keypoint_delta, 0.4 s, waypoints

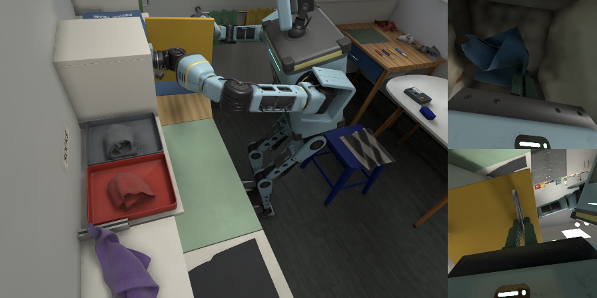R -39 622 1084, 25 18 -95, 97 0 25, 10. L -323 546 861, -96 -4 -28, 0 -99 13, 3. Base. Camera 1012, 7 75 66, 100 -10 0

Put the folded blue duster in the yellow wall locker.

R499499500507500501489500496 L656475513496560518502551529 B500500500
